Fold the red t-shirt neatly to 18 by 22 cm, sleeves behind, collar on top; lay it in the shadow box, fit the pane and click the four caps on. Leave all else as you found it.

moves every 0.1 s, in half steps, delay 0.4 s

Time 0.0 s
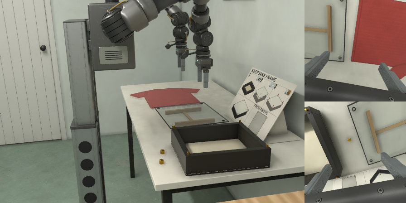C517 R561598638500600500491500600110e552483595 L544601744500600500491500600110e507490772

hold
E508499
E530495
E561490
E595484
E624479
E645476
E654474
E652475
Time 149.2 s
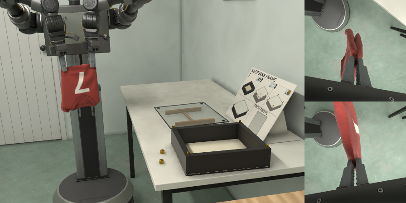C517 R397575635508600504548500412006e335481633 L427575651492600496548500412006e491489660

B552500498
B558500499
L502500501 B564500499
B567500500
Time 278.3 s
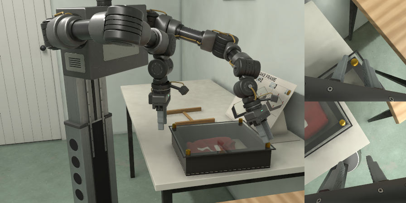C517 R509609531500600500480500402049e483516482 L610629541537587469435500424036e584549623

L466468567506492506500
L463466578506490506500e519468547
L460470589506490506500e522450552
L457472595506490506505e521430550
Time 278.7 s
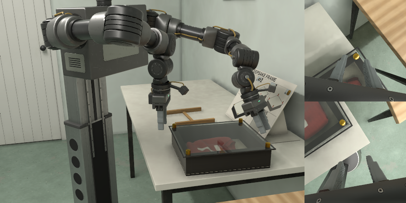C517 R509609531500600500480500402049e483516482 L607622545536588470437500422036e586546626

L454480599505490509500e519418551
L457484600506490510500e514422550
Re501500502 L461488598506488510500e510436547
L463490594506486510504e506448544
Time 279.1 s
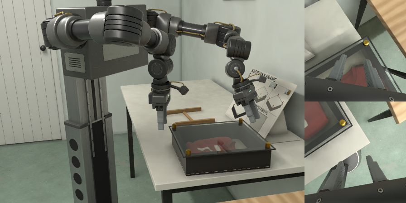C517 R509609531500600500480500402049e483516482 L600615559535590475442500419040e589540634

L465492593506486510500e504464548
L467492592506486510500e501466552
L467494592506486510500e500476557
L467494592505486509504e498478558
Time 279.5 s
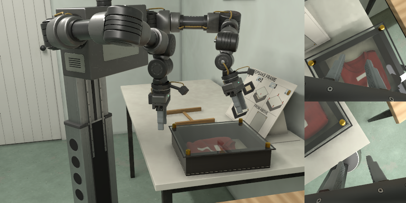C517 R509609531500600500480500402049e483515482 L591611580531593480448499414049e592524646

L468496591505486509500e496478559
L472494589505486509500e494474558
L471496587503486510500e490480565
L472496585505486509503e491492569
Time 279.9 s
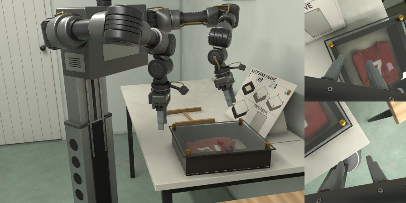C517 R509609531500600500480500402049e483516482 L585610597527595486457499410053e592519657

L474496581505488509500e488498573
L477496577504488507500
L477500574504490507500
L480498571504490507503
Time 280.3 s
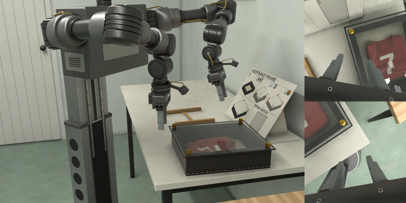C517 R509609531500600500480500402049e483516482 L579609614523597490465498406056e591516670

L483498564504490507500
L485500559503490505500
L487500551502492503500
L489500545502494503500e479490548
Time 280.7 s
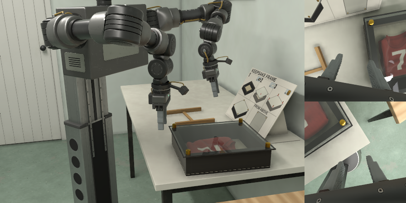C517 R509609531500600500480500402049e483515482 L575609629519598494472499404059e587516684

L492500527e487486526
L497500511501498502500e495488507
hold
hold
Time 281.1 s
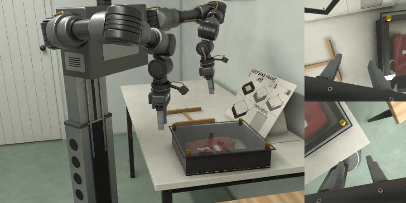C517 R509609531500600500480500402049e483515482 L572608640516599496478500402059e583517695

hold
hold
hold
hold
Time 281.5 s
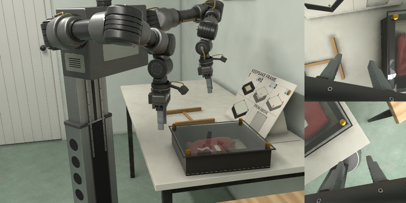C517 R509609531500600500480500402049e483515482 L571608643515599497480500402059e582516696

hold
hold
hold
hold
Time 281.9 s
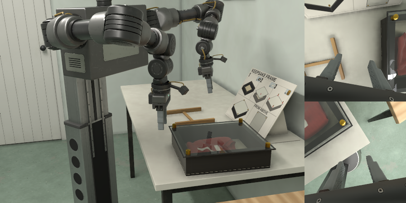C517 R509609531500600500480500402049e483516482 L571608643515599497480500402059e582516696

hold
hold
hold
hold
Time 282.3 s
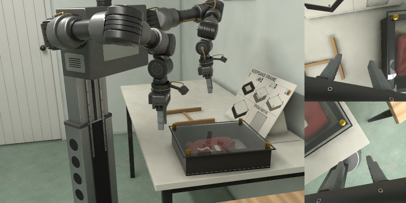C517 R509609531500600500480500402049e483516482 L571608643515599497480500402059e582516696

hold
hold
hold
hold
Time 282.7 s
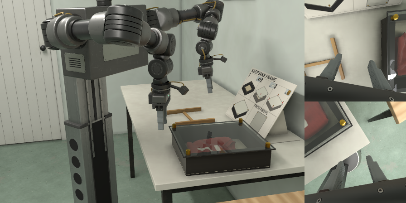C517 R509609531500600500480500402049e483516482 L571608643515599497480500402059e582516696

done
